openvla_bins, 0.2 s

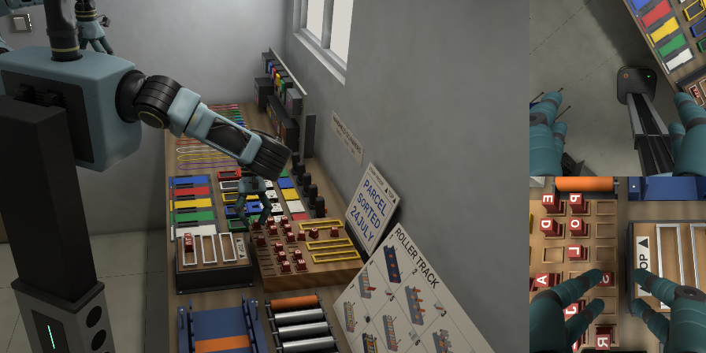R -33 132 1469, 6 100 4, -98 6 -17, 29, tips 19 -23 131, 19 23 131, -19 23 131, -19 -23 131. L -519 -340 1498, -2 87 49, 91 22 -36, 112, tips 19 66 131, 19 -66 131, -19 -66 131, -19 66 131. Base. Camera 911, 2 -87 -49

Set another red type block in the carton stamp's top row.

150 128 139 128 128 128 67 128 128 128 128 128 128 128 128 128 128 128 128 128 128 128 128 128 128 255 128 128 128 128 128 128 128 128 128 128 128 128 128 128 128
